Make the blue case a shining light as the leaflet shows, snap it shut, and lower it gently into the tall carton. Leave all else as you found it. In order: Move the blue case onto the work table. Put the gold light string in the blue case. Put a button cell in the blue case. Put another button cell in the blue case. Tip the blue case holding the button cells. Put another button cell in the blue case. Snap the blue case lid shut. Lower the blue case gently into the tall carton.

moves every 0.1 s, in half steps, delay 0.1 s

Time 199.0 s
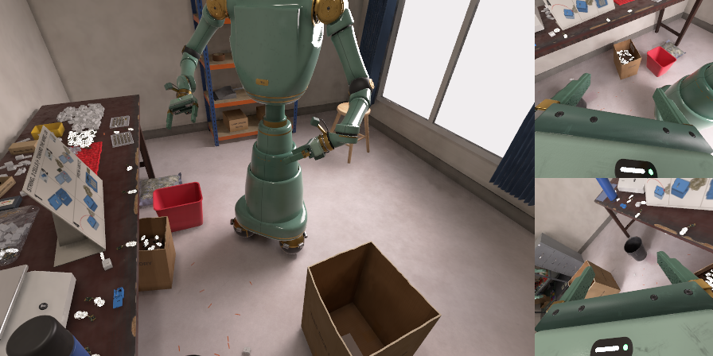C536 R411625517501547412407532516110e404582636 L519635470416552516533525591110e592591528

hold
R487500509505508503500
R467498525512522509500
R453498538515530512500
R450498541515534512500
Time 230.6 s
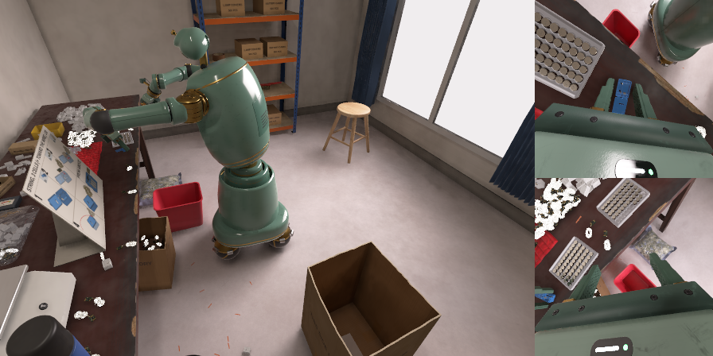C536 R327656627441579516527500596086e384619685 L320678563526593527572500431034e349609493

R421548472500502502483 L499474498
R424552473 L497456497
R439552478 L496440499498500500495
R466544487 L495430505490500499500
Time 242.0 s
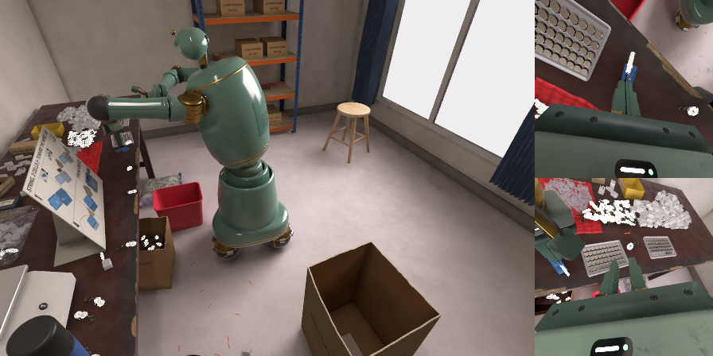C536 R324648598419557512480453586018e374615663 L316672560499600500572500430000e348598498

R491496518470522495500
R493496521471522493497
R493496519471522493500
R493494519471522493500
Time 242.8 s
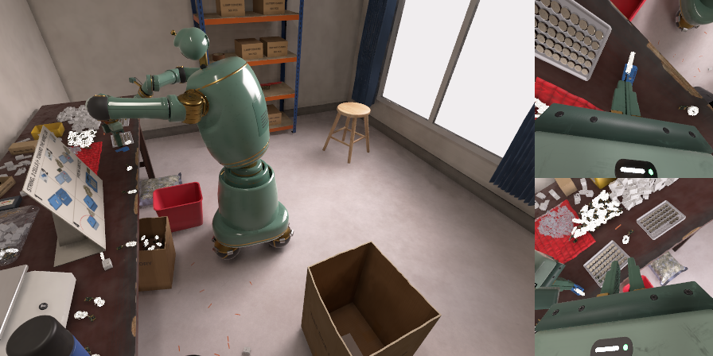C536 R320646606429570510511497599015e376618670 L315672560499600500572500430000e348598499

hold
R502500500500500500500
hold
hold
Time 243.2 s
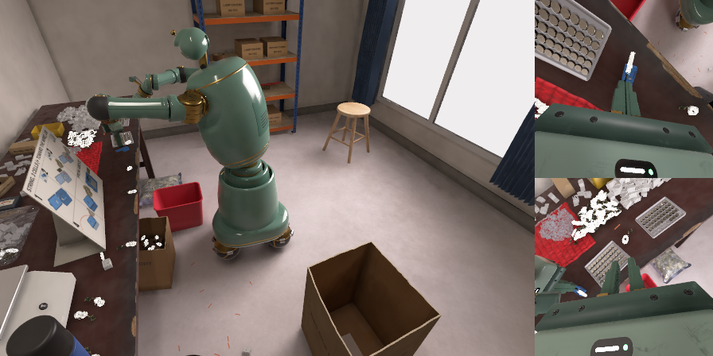C536 R320646607430571509513500599015e377618671 L315672560499600500572500430000e348598499

L510502509
L516506517
L513508514
R500498500 L507510506
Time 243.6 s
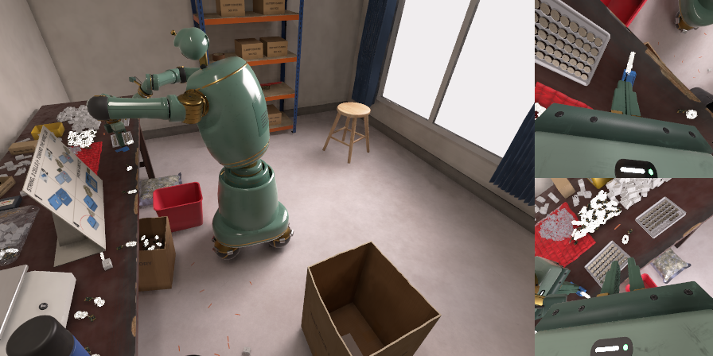C536 R320646607430571509513500599015e377618670 L317673562499600500572500430000e347598499

L502508500
L500504498
L500504498
L502508499
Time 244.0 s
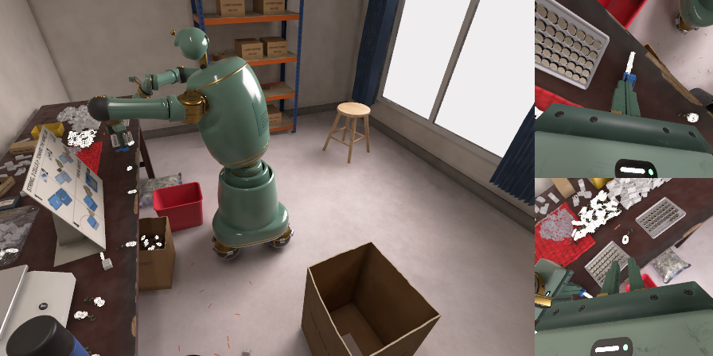C536 R320646607430571509513500599015e377618670 L318675562499600500572500430000e347599500

L502510500
L502510500
L502512499
L502512499500500500500
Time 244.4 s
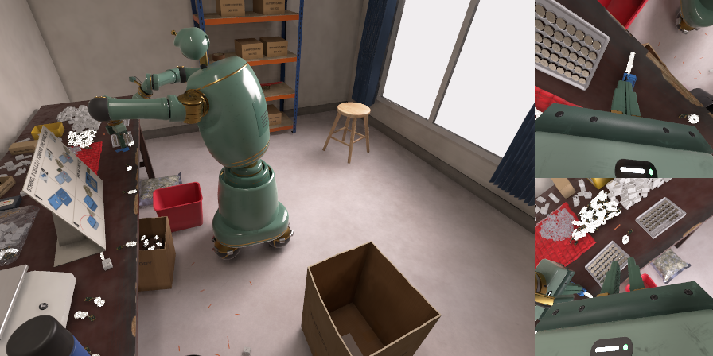C536 R320646607430571509513500599015e377618670 L318675563499600500572501431000e347600500

L502508499
L500502498
hold
L500500498500500500510
L502500499500500500509
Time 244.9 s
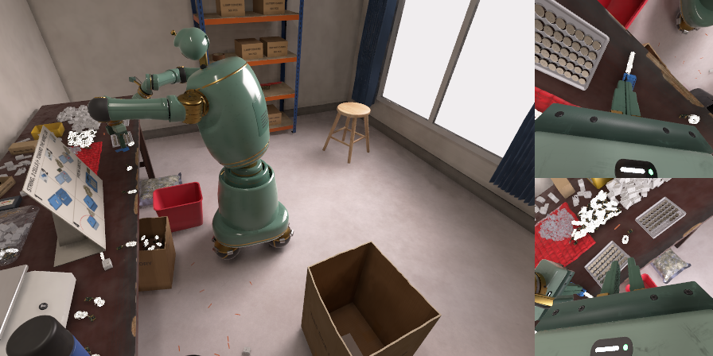C536 R320646607430571509513500599015e377618671 L318676563499600500572501431000e347600500

hold
hold
hold
L500494500502500499500
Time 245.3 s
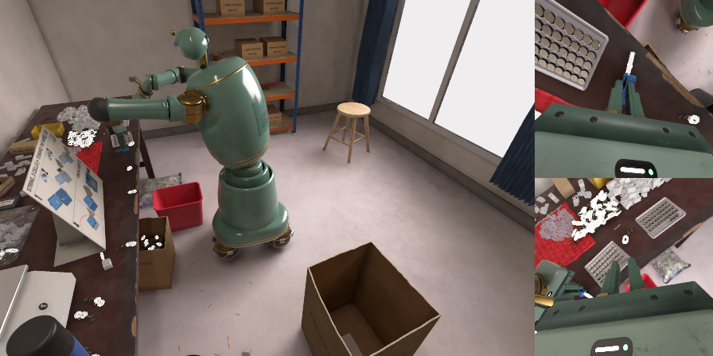C536 R320646607430571509513500599015e377618670 L318676562499600500572501431008e347600500

L498488500505500495500
L498488501514500487500
L496490501521500481500
L494490499525500475500
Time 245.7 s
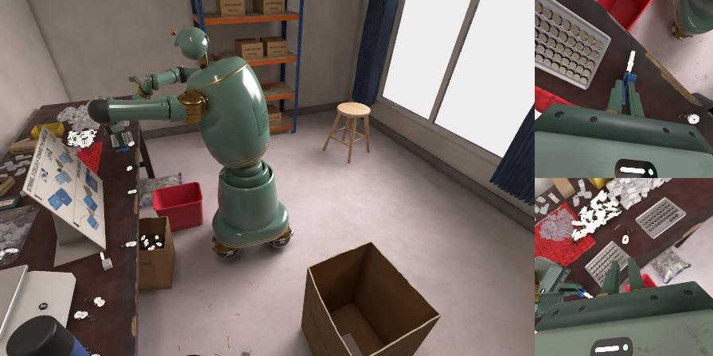C536 R320646607430571509513500599015e377618670 L317674563506600508572501430008e348601498

L496490499525500475500
L496492501519500482500
L498496500513500489500
L500498500
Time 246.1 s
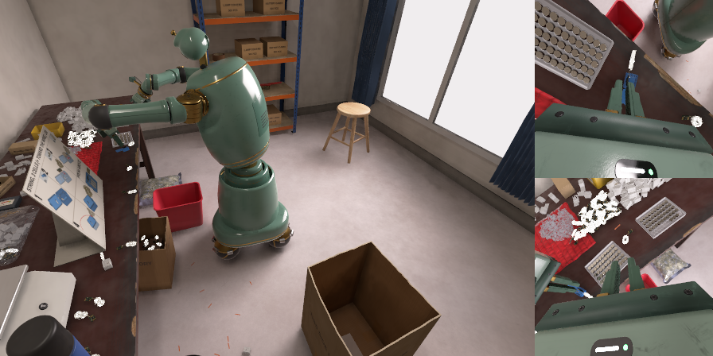C536 R320646607430571509513500599015e377618670 L316672562521595523572501431008e348605495

hold
L500498500500500500500
hold
hold
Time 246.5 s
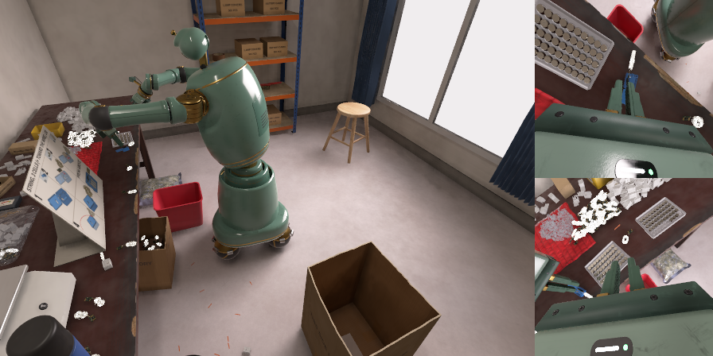C536 R320646607430571509513500599015e377618670 L316672562522594525572501431008e349606494

L514504512500498498500
L522510520
L517512515
L509510506
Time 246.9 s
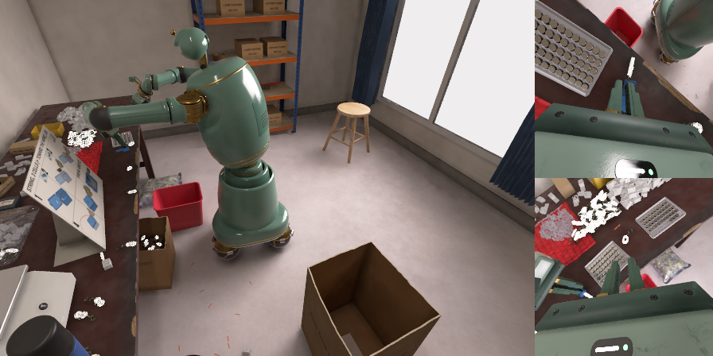C536 R320646607430571509513500599015e377618670 L318674565523594525572501431008e348607495

L503512503
L504518501
L504520501
L504522499
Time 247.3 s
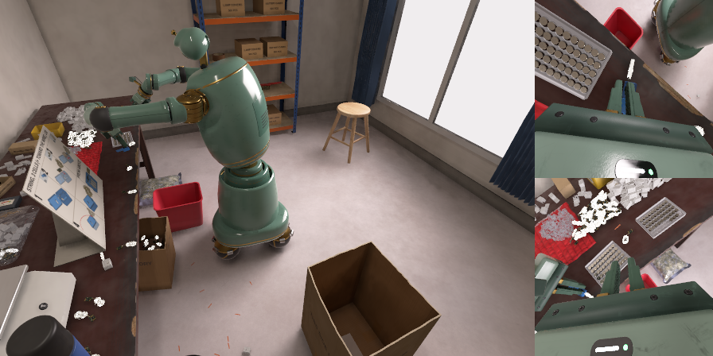C536 R320646607430571509513500599015e377618670 L319675565523594525573501431008e348607495

L504518501500500498500
L504516501
hold
hold
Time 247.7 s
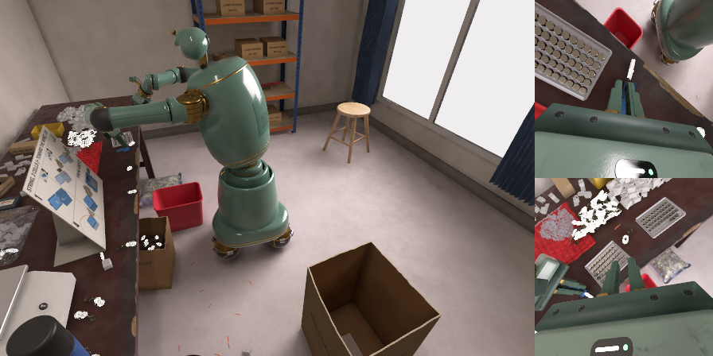C536 R320646607430571509513500599015e377618670 L319675566523594526573501431008e348608495

hold
L502508499
L500498498
L500482498
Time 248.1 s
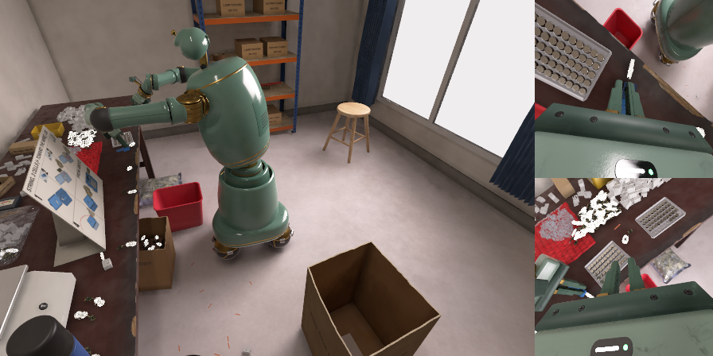C536 R320646607430571509513500599015e377618671 L319675566524594525573501431008e348608495

R501500496 L500462498502498500500
R502516478500502500500 L497446497505492497500
R496536458500504500500 L493442494510486494503
R493554438500504500500 L488448491517478490500
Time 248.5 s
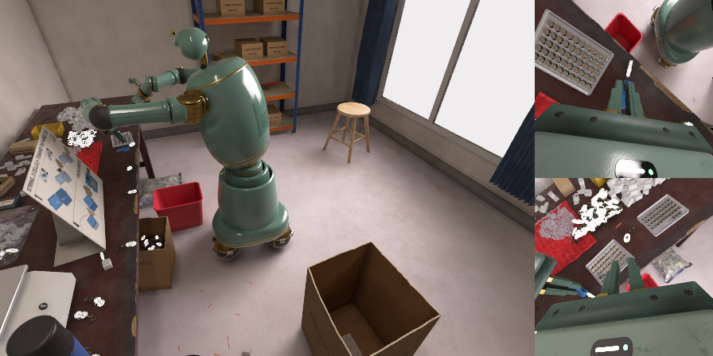C536 R320649604430571510514500599015e376619668 L318667565524593529575501434008e349605494

R492564426500504500500 L486450490522474487505
R493570422500506502500 L485452488522472487500
R494570426500506502500 L485452488522470487500e518496470
R493564447 L484452490522470487500e518498471
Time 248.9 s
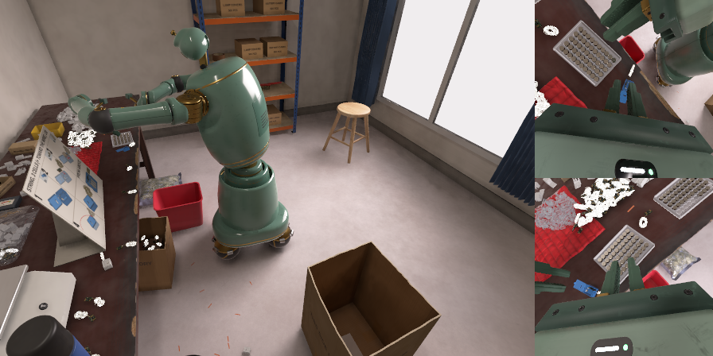C536 R317663588430571513518500598015e373625653 L315656563524585547587503451013e352605487

R493554469 L484452490521472489503
R495540488 L484456490519474488500
R497522497 L486460490519476490500
R500510500 L491474494512484493500
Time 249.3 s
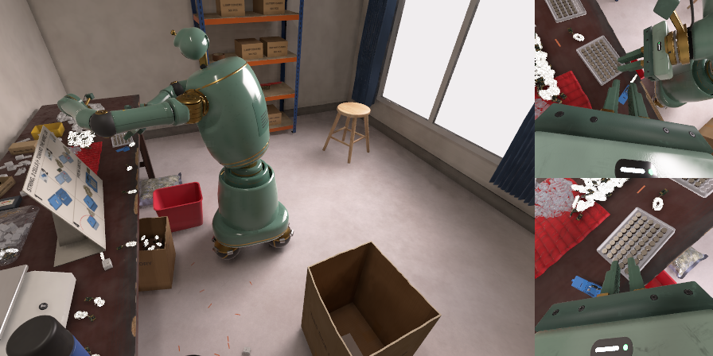C536 R316674582430571513519500598015e374631644 L311646560519574564595501470016e357605481

R500502500 L499488498
L500496500502498499500
hold
L502498500
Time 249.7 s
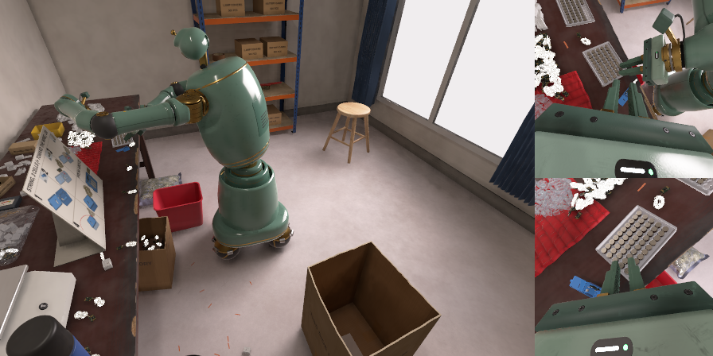C536 R316675582430571513518500598015e374632644 L310644560518571569597500475016e358606479

hold
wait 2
R488500499500502500503
R473502499
R471502499500500500495
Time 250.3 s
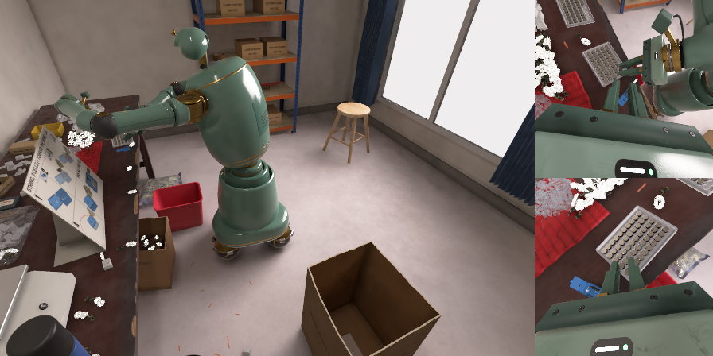C536 R315675582430571513519500598018e374631643 L311644560518571569597500475016e358606479

R476502498
R482500499
R486502498
R492504498
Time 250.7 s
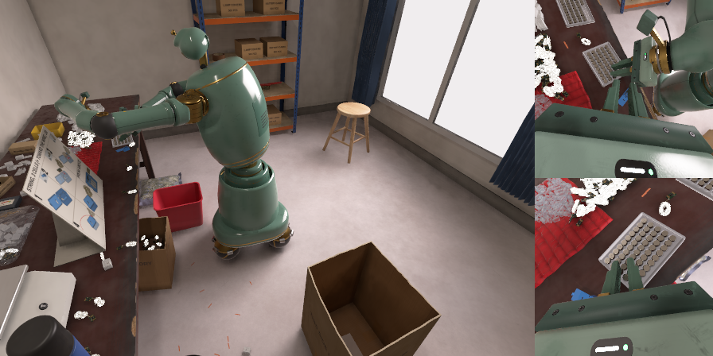C536 R309675582431571514519500598013e374631641 L311644560518571569597500475016e358606479

R496506499
R500506500
R502508500
R502508500
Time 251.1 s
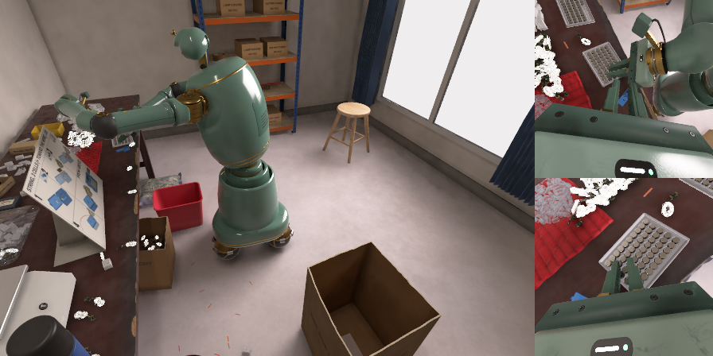C536 R307677582431571514519500598013e374631640 L311644560518571569597500475016e358606479

R500506500
hold
hold
R502504500500500498496
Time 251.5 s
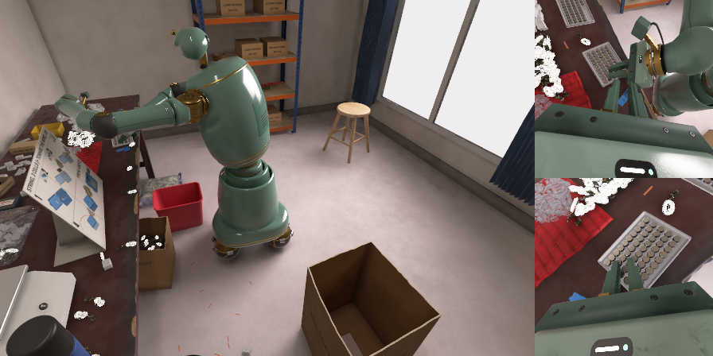C536 R307678582430570514519500598013e375632640 L311644560518571569597500475016e358606479

hold
hold
R500502500498500500500
R500500500498500500497
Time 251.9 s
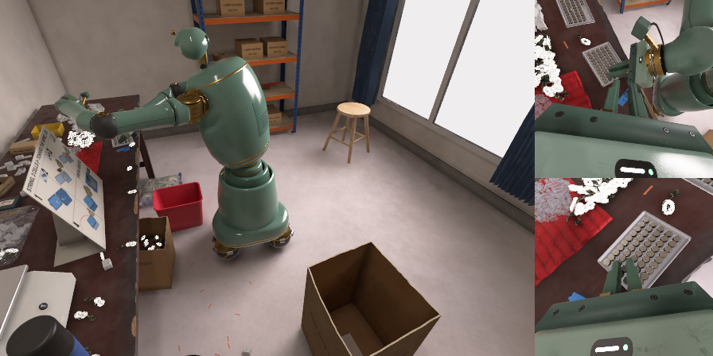C536 R307678582430570514519499598011e375632640 L311644560518571569597500475016e358606479

R502494500500500500506
R502484500500500500500
R502464499
R502452499496500501500
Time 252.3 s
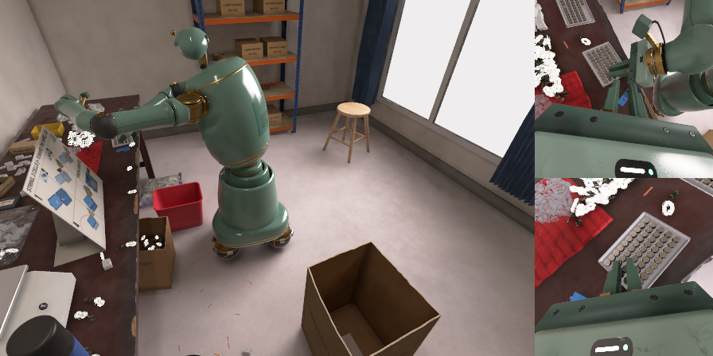C536 R307676582430571513519500598011e374631640 L310644560518571569597500475016e358606479

R503454495487502503500
R504462493476502504500
R507468489467502506500
R509472488465502510500
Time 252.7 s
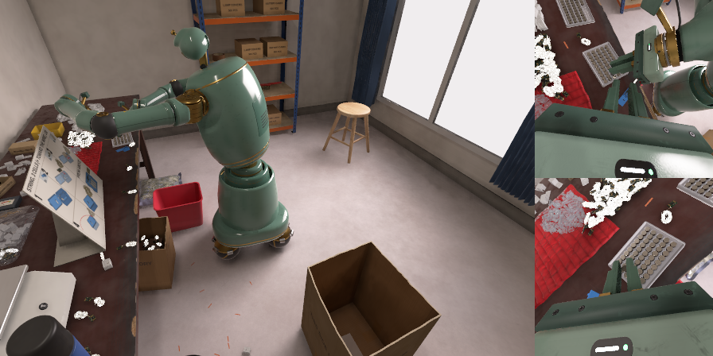C536 R308667581429570507520510598011e374629644 L311644560518571569597500475016e358606479

R509474488463502509500
R507474487463502507500
R507474487463504507500
R510472486463504509500
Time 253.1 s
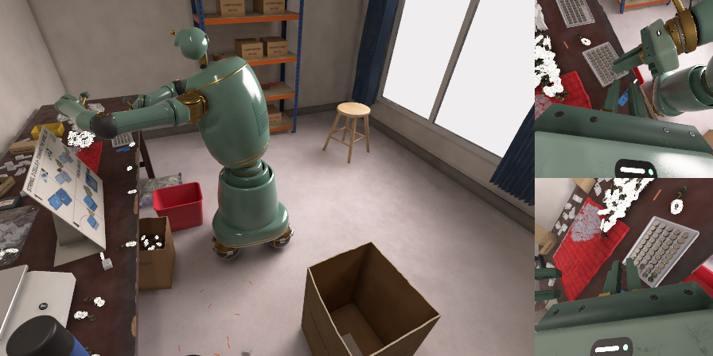C536 R310662578425565490520537591011e375631651 L311644560518571569597500475016e358606479

R510474486463502509500
R507472489465502510500 L501500502
R506476491469502507500 L502506509
R506482493476502506500 L503512513
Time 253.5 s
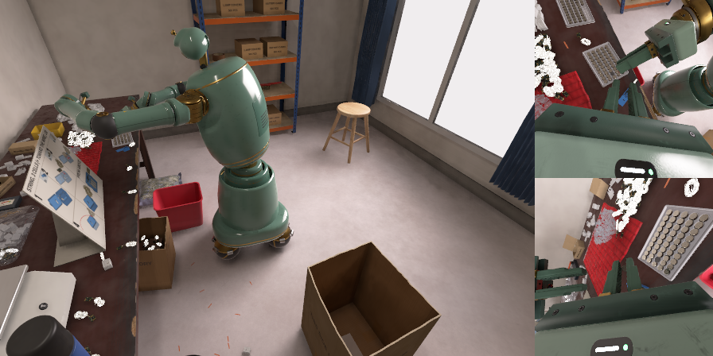C536 R311656575421556475519562576011e377636656 L311644560518571569597500475016e358606479

R505490495487500503500 L503514513
R502496499496500501500 L501512511
L500506506
L501500502
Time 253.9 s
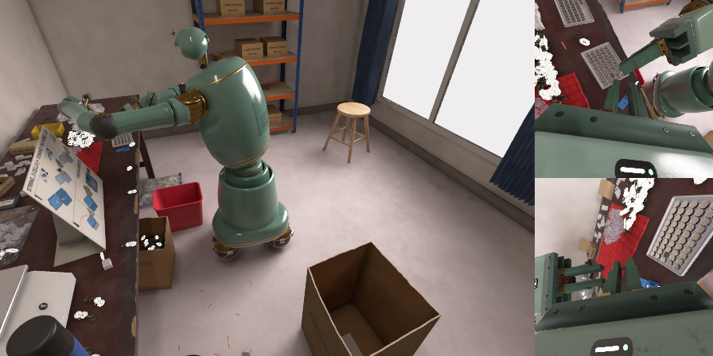C536 R312653574419550469518571568011e378639658 L311647563518571569597500475016e357607480

hold
L502498500
L501500502
L505512514498500501500
L510524525
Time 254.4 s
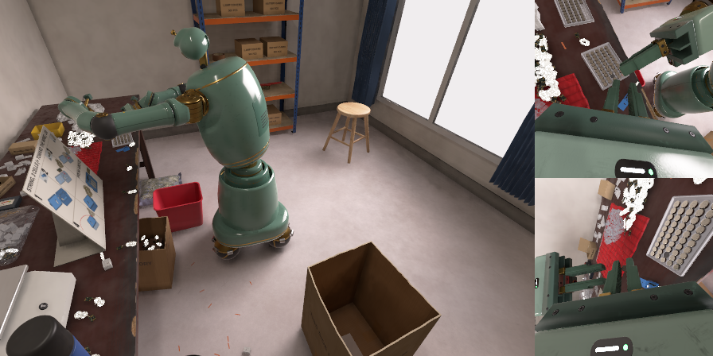C536 R312654574419550469518571568011e378639658 L311647563518571569597500475016e357608480

L510526527498498501500
L507520522498498501500
L506514516
L505510512
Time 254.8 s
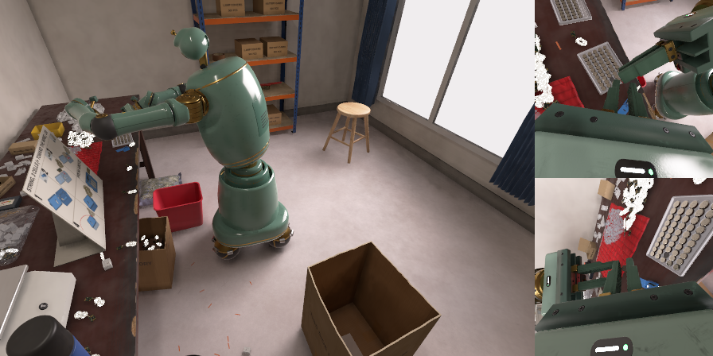C536 R312654574419550469518571568011e378639658 L312652568517572567597500476016e355609482

L504508507
L503504505
hold
hold
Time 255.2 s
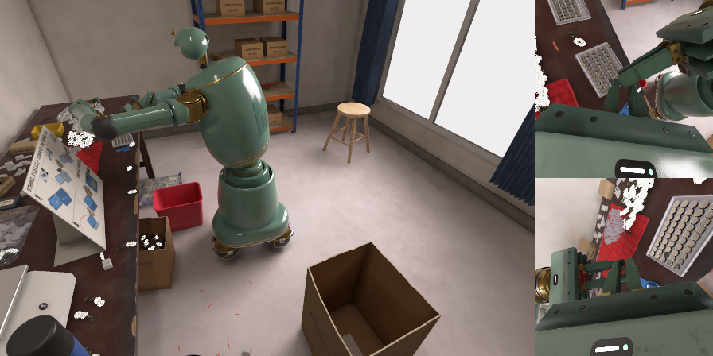C536 R312654574419550469518571568011e378639658 L313654570516572567597500476016e355610483

L500498498500500500493
hold
L502498500
hold
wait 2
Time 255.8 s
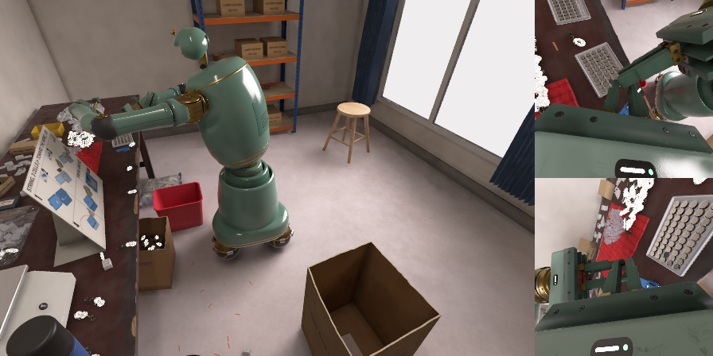C536 R312654574419550469518571568011e378639658 L313654570516572567597500476015e355610483

hold
hold
hold
hold
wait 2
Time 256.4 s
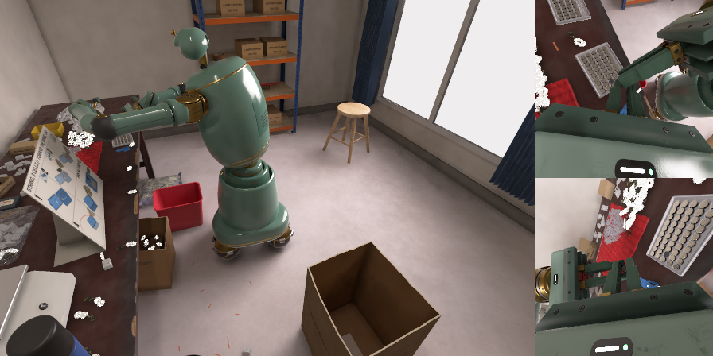C536 R312654574419550469518571568011e378639658 L313654570516572567597500476011e355610483

R500498500500500500510
R500498500500500500508
hold
hold
R502498500
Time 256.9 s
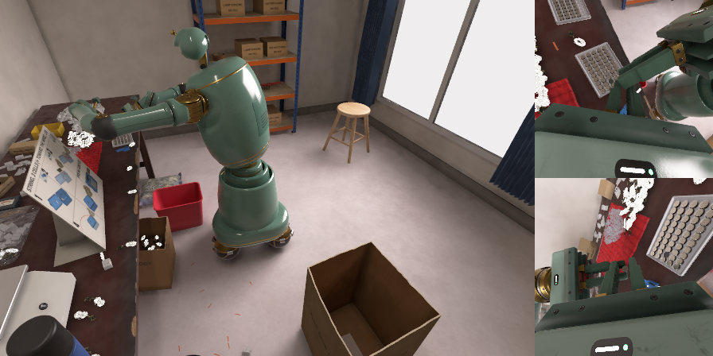C536 R312653574419550469518571568019e378639658 L313654570516572567597500476011e355610483

R502492507
R504484516 L500498498
R509474531 L499496489
R515466547 L497492481
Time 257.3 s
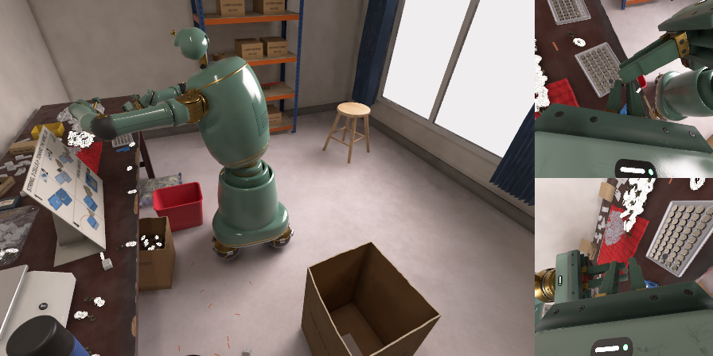C536 R313651577419550469518571568019e378638660 L313654570517572567597500476011e355610483

R517464562502500500500 L498494475493504504500
R518466568504500501500 L502502476485510509500
R516478560515498498500 L506512483481516512500
R511490544526496494500e499458529 L511518490474520514500
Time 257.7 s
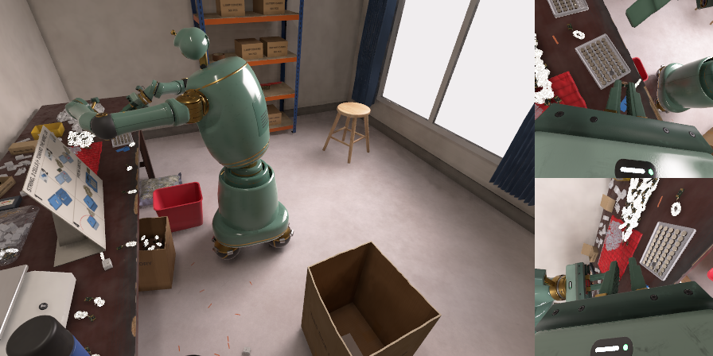C536 R316644590419551470518569570019e381635671 L313654565516577561596502471011e356608482

R509500531533496494500 L514520493471520515500
R508502525535496492495 L514520493471520515500
R506506524537494493500 L515520491471520515500
R506506524537494493500 L513518491471520515500
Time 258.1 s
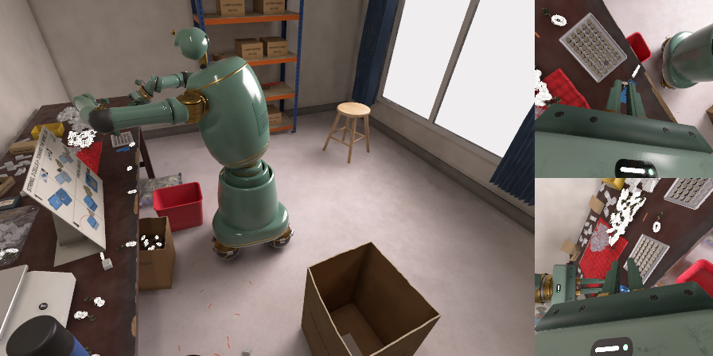C536 R318644596422560479518552583014e380626675 L315658564515589544591505458011e353604485

R508504525537496493500 L512518493473520516500
R508502525537496493500 L512518493473520516500e489472528
R506504524537494493500 L512518493471522515500
R506504526537494493500 L512518493471520515500
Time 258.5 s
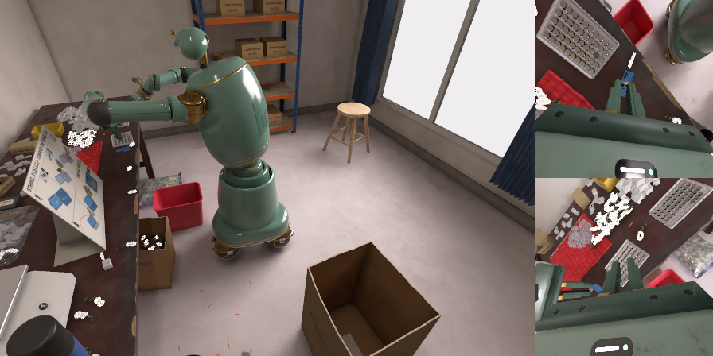C536 R319646602427568496516523596014e378619674 L318663562509598520581505442011e351599490

R507502522533496494500 L510520492474518514500
R506500516526498494500 L508522494478516513500
L507528498488510507500
R501500502504500499500 L504532501
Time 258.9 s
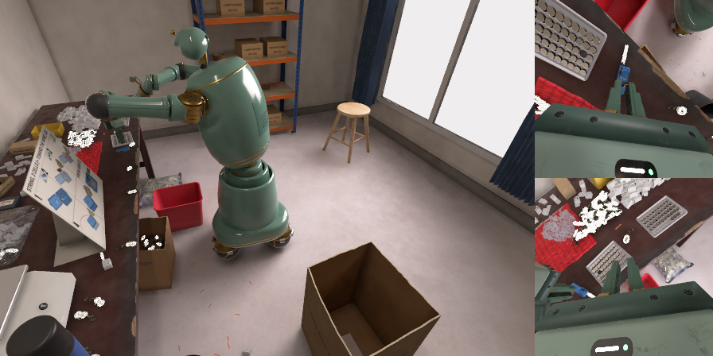C536 R320646607430571509513501599014e377613671 L319668561500600501573501431011e349595496

L502524500
L500512498
L500502498500500502500
hold
